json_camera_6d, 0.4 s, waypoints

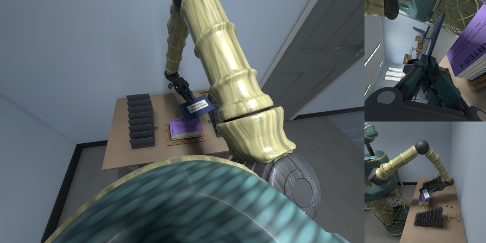R 50 -128 735, 53 78 -34, -11 45 88, 3. Base. Head -30 54. Camera 1477, 0 -59 -81
{"arm": {"position": [0.050, -0.128, 0.735], "rotation": [-0.843, 0.429, -0.325, -0.109, 0.455, 0.884], "gripper": 0.003}, "base": [0.000, 0.000, 0.000], "head": [-0.525, 0.942]}

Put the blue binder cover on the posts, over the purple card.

{"arm": {"position": [0.017, -0.079, 0.752], "rotation": [-0.961, 0.220, -0.168, -0.028, 0.525, 0.850], "gripper": 0.000}, "base": [0.001, 0.000, 0.000], "head": [-0.524, 0.942]}
